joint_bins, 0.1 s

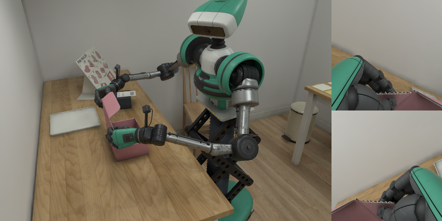R joints 28 48 -26 103 83 -26 52, 583 -138 1033, 20 94 -27, 98 -21 -1, 0, tips 16 39 124, 21 52 125, 4 52 125, -12 53 121, -27 53 109. L joints 22 37 -13 103 75 -37 48, 584 146 1038, 22 -94 -27, -97 -23 -1, 0, tips 15 -38 124, 21 -51 125, 4 -51 125, -12 -51 122, -28 -53 109. Torso joints 283. Base. Camera 685 1074 1605, -30 -83 -47, -94 35 -2

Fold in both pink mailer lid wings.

116 117 139 139 83 121 161 1 128 128 128 128 128 128 128 128 128 128 128 128 128 128 128 119 120 133 140 90 125 156 0 128 128 128 128 128 128 128 128 128 128 129 127 128 128 128 128 128 128 128
